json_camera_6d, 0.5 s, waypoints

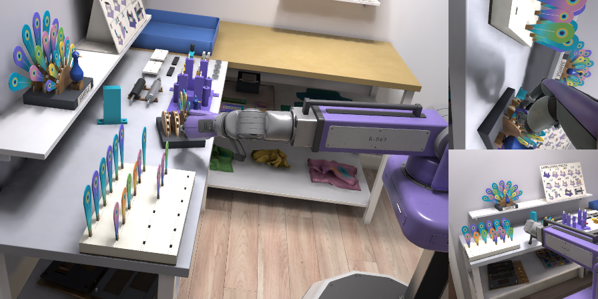R -93 -52 1353, -27 -4 96, -96 3 -27, 0, tips 14 41 121, 24 52 120, 6 53 122, -8 29 65, -17 31 56. Base. Camera 698, 11 -85 -51
{"arm": {"position": [-0.093, -0.052, 1.353], "rotation": [0.017, 0.999, 0.041, -0.963, 0.027, -0.268], "gripper": 0.000, "thumb": [0.014, 0.041, 0.121], "index": [0.024, 0.052, 0.120], "middle": [0.006, 0.053, 0.122], "ring": [-0.008, 0.029, 0.065], "little": [-0.017, 0.031, 0.056]}, "base": [0.000, 0.000, 0.000]}

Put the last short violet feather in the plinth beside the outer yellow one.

{"arm": {"position": [-0.095, -0.053, 1.357], "rotation": [0.012, 0.999, 0.037, -0.964, 0.021, -0.267], "gripper": 0.000, "thumb": [0.016, 0.054, 0.116], "index": [0.022, 0.047, 0.119], "middle": [0.005, 0.048, 0.119], "ring": [-0.009, 0.029, 0.063], "little": [-0.016, 0.031, 0.057]}, "base": [0.000, 0.000, 0.000]}
